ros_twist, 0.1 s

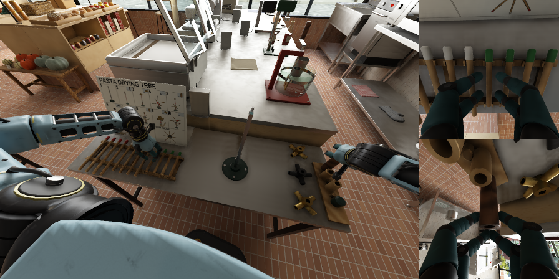R 597 -343 900, 65 -24 -72, 35 94 0, 24, tips 19 -20 130, 19 20 131, -19 6 130, -19 -4 130. L 345 402 831, 0 0 -100, 14 -99 0, 20, tips 19 18 131, 19 -18 131, -19 -18 131, -19 18 131. Base. Camera 124 29 1373, 58 23 -78, 37 -93 0

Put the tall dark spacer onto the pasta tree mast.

right_twist: {linear: {x: -0.009, y: 0.028, z: 0.180}, angular: {x: 0.00, y: -0.01, z: 0.18}}
right_gripper: {position: 0.009}
right_thumb: {thumb_x: 0.000, thumb_y: 0.000, thumb_z: 0.000}
right_index: {index_x: 0.000, index_y: 0.000, index_z: 0.000}
right_middle: {middle_x: 0.000, middle_y: 0.000, middle_z: 0.000}
right_ring: {ring_x: 0.000, ring_y: 0.000, ring_z: 0.000}
left_twist: {linear: {x: 0.000, y: 0.000, z: 0.000}, angular: {x: 0.00, y: 0.00, z: 0.00}}
left_gripper: {position: 0.020}
left_thumb: {thumb_x: 0.000, thumb_y: 0.000, thumb_z: 0.000}
left_index: {index_x: 0.000, index_y: 0.000, index_z: 0.000}
left_middle: {middle_x: 0.000, middle_y: 0.000, middle_z: 0.000}
left_ring: {ring_x: 0.000, ring_y: 0.000, ring_z: 0.000}
cmd_vel: {linear: {x: 0.000, y: 0.000}, angular: {z: 0.00}}
